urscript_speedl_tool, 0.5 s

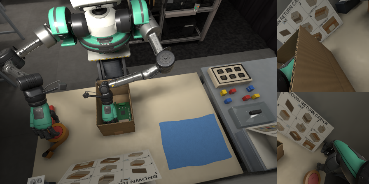R -348 644 208, 0 100 -1, 17 -1 -98, 40, tips 15 20 124, 21 74 126, 4 74 125, -12 74 122, -28 76 109. L -167 852 312, 1 100 0, -13 0 99, 11, tips 15 -34 124, 20 -60 125, 4 -60 125, -13 -59 121, -27 -57 109. Base. Camera 1711, 0 86 51, 100 0 0

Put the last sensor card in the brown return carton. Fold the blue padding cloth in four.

speedl(in_tool([0.000, 0.000, 0.000, 0.00, 0.00, 0.00]), a=5) # right
rq_move(149) # right
set_thumb([0.000, 0.000, 0.000]) # right
set_index([0.000, 0.000, 0.000]) # right
set_middle([0.000, 0.000, 0.000]) # right
set_ring([0.000, 0.000, 0.000]) # right
set_little([0.000, 0.000, 0.000]) # right
speedl(in_tool([0.002, -0.001, 0.009, 0.00, 0.00, 0.02]), a=5) # left
rq_move(255) # left
set_thumb([0.000, 0.000, 0.000]) # left
set_index([0.000, 0.000, 0.000]) # left
set_middle([0.000, 0.000, 0.000]) # left
set_ring([0.000, 0.000, 0.000]) # left
set_little([0.000, 0.000, 0.000]) # left
set_base([0.000, 0.000, 0.000])
